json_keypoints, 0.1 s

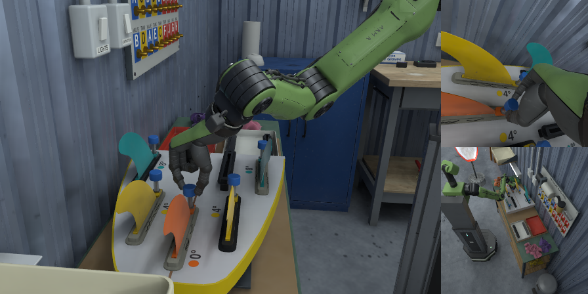R 465 -528 158, 0 0 -100, -16 -99 0, 11, tips 14 29 124, 15 66 125, 7 44 69, -10 41 62. Base. Camera 1016 -198 485, -84 -41 -36, -44 90 1
{"arm": {"points": [464.3, -527.1, 277.7, 467.1, -512.2, 157.7, 462.0, -542.9, 157.8], "thumb": [14.5, 29.1, 123.6], "index": [15.3, 66.2, 125.1], "middle": [6.5, 44.3, 69.4], "ring": [-10.0, 41.4, 62.2]}, "base": [0.0, 0.0, 0.000]}

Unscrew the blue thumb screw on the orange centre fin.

{"arm": {"points": [464.4, -526.9, 277.9, 466.3, -517.7, 157.8, 463.0, -537.4, 157.9], "thumb": [13.1, 39.4, 121.7], "index": [16.7, 54.5, 123.1], "middle": [6.5, 44.5, 68.8], "ring": [-10.0, 41.4, 62.3]}}
